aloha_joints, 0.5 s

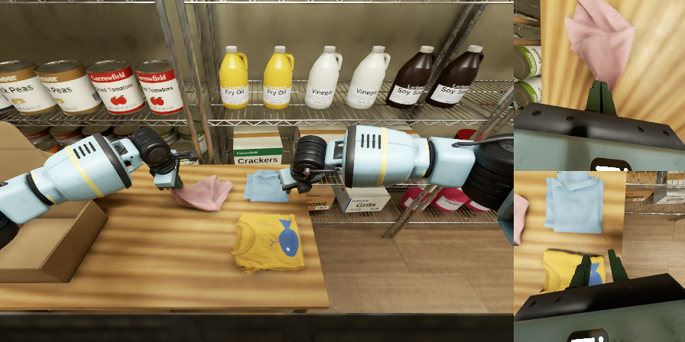R joints 97 28 -104 96 -114 69 60, 525 -120 956, 34 0 -94, 24 -97 9, 32. L joints 79 43 -78 90 63 -77 -39, 552 263 945, 27 1 -96, -96 -8 -27, 2. Torso joints 510. Base. Head 0 44. Camera 105 0 1439, 72 0 -69, 0 -100 0
[1.372, 0.752, -1.353, 1.565, 1.103, -1.350, -0.673, 0.02, 1.690, 0.497, -1.810, 1.679, -1.992, 1.204, 1.050, 0.29, 0.510, 0.000, 0.000, 0.000, 0.001, 0.768]

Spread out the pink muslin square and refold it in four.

[1.373, 0.775, -1.362, 1.599, 1.125, -1.357, -0.760, 0.05, 1.699, 0.492, -1.822, 1.690, -1.991, 1.200, 0.968, 0.29, 0.510, 0.000, 0.000, 0.000, 0.001, 0.767]
